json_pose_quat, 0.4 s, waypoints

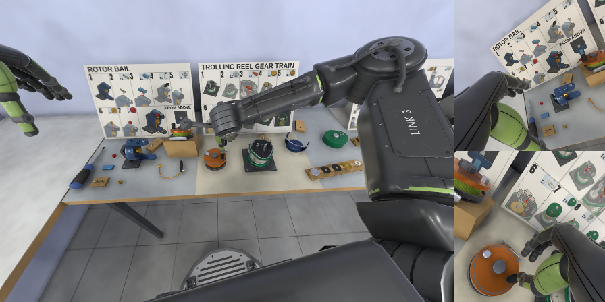R 475 -86 81, -1 0 -100, 97 -24 -1, 23, tips 15 28 124, 24 66 126, 6 66 126, -10 40 66, -21 39 59. L 416 262 328, 0 0 -100, -100 0 0, 96, tips 15 12 123, 21 -106 124, 4 -106 125, -13 -107 122, -28 -104 102. Base. Camera 98 -16 495, 64 -15 -75, -22 -98 0
{"right": {"position": [0.475, -0.086, 0.081], "rotation": [0.005, -0.789, -0.615, 0.003], "gripper": 0.023, "thumb": [0.015, 0.028, 0.124], "index": [0.024, 0.066, 0.126], "middle": [0.006, 0.066, 0.126], "ring": [-0.010, 0.040, 0.066], "little": [-0.021, 0.039, 0.059]}, "left": {"position": [0.416, 0.262, 0.328], "rotation": [0.001, 0.708, -0.707, -0.001], "gripper": 0.096, "thumb": [0.015, 0.012, 0.123], "index": [0.021, -0.106, 0.124], "middle": [0.004, -0.106, 0.125], "ring": [-0.013, -0.107, 0.122], "little": [-0.028, -0.104, 0.102]}, "base": [0.000, 0.000, 0.000]}

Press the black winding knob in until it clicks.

{"right": {"position": [0.475, -0.086, 0.076], "gripper": 0.024, "thumb": [0.015, 0.027, 0.124], "middle": [0.007, 0.066, 0.126], "ring": [-0.010, 0.040, 0.065]}, "left": {"position": [0.417, 0.261, 0.328]}}
